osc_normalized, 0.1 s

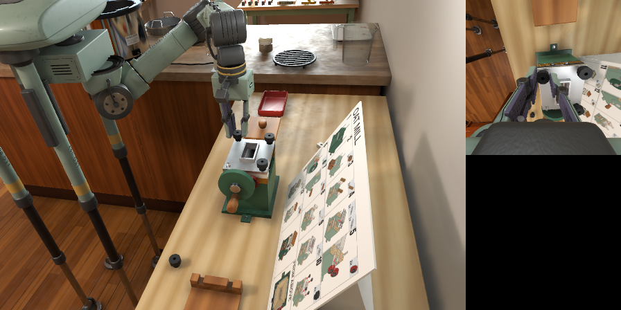R 632 -178 174, 0 0 -100, 98 -21 0, 23. Base. Camera 750 -908 645, -15 79 -60, 99 12 -9

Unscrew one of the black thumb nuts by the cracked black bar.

[0.002, -0.002, 0.000, -0.001, 0.000, 0.034, 0.37, 0.000, 0.000, 0.000]
